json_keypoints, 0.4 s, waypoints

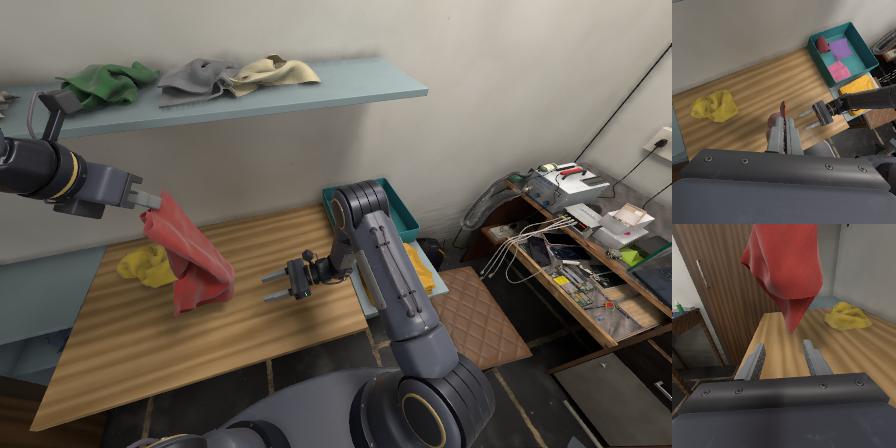R 442 75 917, -1 99 -12, 100 1 0, 54. L 442 200 1289, 49 -27 -83, -48 -88 0, 2. Base. Camera 49 -21 1572, 65 -19 -73, -28 -96 0
{"right": {"points": [442.5, -43.9, 931.8, 404.8, 74.9, 916.9, 478.8, 75.4, 917.0]}, "left": {"points": [383.5, 231.8, 1388.2, 437.0, 190.0, 1288.7, 447.5, 209.4, 1288.7]}, "base": [0.0, 0.0, 0.000]}

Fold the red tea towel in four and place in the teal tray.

{"right": {"points": [447.1, -34.4, 923.5, 411.3, 84.9, 913.9, 481.4, 85.4, 913.8]}, "left": {"points": [391.7, 243.7, 1392.8, 434.0, 190.6, 1293.3, 447.5, 205.3, 1293.3]}}
